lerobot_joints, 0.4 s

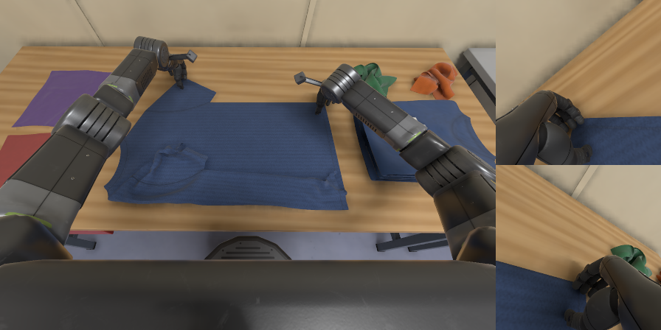R joints 51 35 -56 82 24 -71 61, 600 -249 816, 3 0 -100, 94 -33 3, 32, tips 15 24 124, 21 70 126, 4 70 125, -12 71 122, -28 73 109. L joints 67 14 -49 28 42 -45 11, 726 248 816, 3 0 -100, -100 0 -3, 33, tips 15 -23 124, 21 -70 125, 4 -71 125, -12 -71 122, -27 -73 109. Torso joints 302. Base. Head 0 60. Camera 73 0 1374, 47 0 -88, 0 -100 0
{"right_j1.pos": 51.3, "right_j2.pos": 34.7, "right_j3.pos": -56.4, "right_j4.pos": 82.0, "right_j5.pos": 23.9, "right_j6.pos": -71.2, "right_j7.pos": 61.4, "right_grip.pos": 33, "right_thumb_x.pos": 14.8, "right_thumb_y.pos": 23.6, "right_thumb_z.pos": 124.4, "right_index_x.pos": 21.1, "right_index_y.pos": 70.5, "right_index_z.pos": 125.9, "right_middle_x.pos": 3.9, "right_middle_y.pos": 70.5, "right_middle_z.pos": 125.2, "right_ring_x.pos": -12.3, "right_ring_y.pos": 71.0, "right_ring_z.pos": 121.9, "right_little_x.pos": -27.9, "right_little_y.pos": 73.2, "right_little_z.pos": 109.1, "left_j1.pos": 66.9, "left_j2.pos": 13.9, "left_j3.pos": -48.9, "left_j4.pos": 27.8, "left_j5.pos": 42.2, "left_j6.pos": -44.5, "left_j7.pos": 10.7, "left_grip.pos": 34, "left_thumb_x.pos": 14.7, "left_thumb_y.pos": -22.9, "left_thumb_z.pos": 124.2, "left_index_x.pos": 21.1, "left_index_y.pos": -70.5, "left_index_z.pos": 125.4, "left_middle_x.pos": 4.2, "left_middle_y.pos": -70.9, "left_middle_z.pos": 125.3, "left_ring_x.pos": -12.2, "left_ring_y.pos": -71.2, "left_ring_z.pos": 121.8, "left_little_x.pos": -27.2, "left_little_y.pos": -73.2, "left_little_z.pos": 109.1, "t1.pos": 302.3, "forward.pos": 0.0, "left.pos": 0.0, "turn_left.pos": 0.0, "pan.pos": 0.1, "tilt.pos": 60.2}

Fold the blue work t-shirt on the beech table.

{"right_j1.pos": 50.9, "right_j2.pos": 34.8, "right_j3.pos": -56.6, "right_j4.pos": 82.3, "right_j5.pos": 23.6, "right_j6.pos": -71.2, "right_j7.pos": 61.7, "right_grip.pos": 15, "right_thumb_x.pos": 16.3, "right_thumb_y.pos": 39.4, "right_thumb_z.pos": 119.9, "right_index_x.pos": 21.1, "right_index_y.pos": 60.2, "right_index_z.pos": 123.0, "right_middle_x.pos": 3.9, "right_middle_y.pos": 66.2, "right_middle_z.pos": 123.7, "right_ring_x.pos": -12.3, "right_ring_y.pos": 64.0, "right_ring_z.pos": 121.9, "right_little_x.pos": -27.9, "right_little_y.pos": 66.2, "right_little_z.pos": 109.1, "left_j1.pos": 66.2, "left_j2.pos": 14.3, "left_j3.pos": -49.1, "left_j4.pos": 28.8, "left_j5.pos": 41.8, "left_j6.pos": -44.5, "left_j7.pos": 11.3, "left_grip.pos": 5, "left_thumb_x.pos": 17.2, "left_thumb_y.pos": -48.1, "left_thumb_z.pos": 116.6, "left_index_x.pos": 20.6, "left_index_y.pos": -56.4, "left_index_z.pos": 121.8, "left_middle_x.pos": 4.2, "left_middle_y.pos": -63.5, "left_middle_z.pos": 123.3, "left_ring_x.pos": -12.2, "left_ring_y.pos": -65.2, "left_ring_z.pos": 121.8, "left_little_x.pos": -27.2, "left_little_y.pos": -67.2, "left_little_z.pos": 109.1, "t1.pos": 301.9, "forward.pos": -0.2, "left.pos": 0.1, "turn_left.pos": 0.0, "pan.pos": 0.0, "tilt.pos": 60.2}
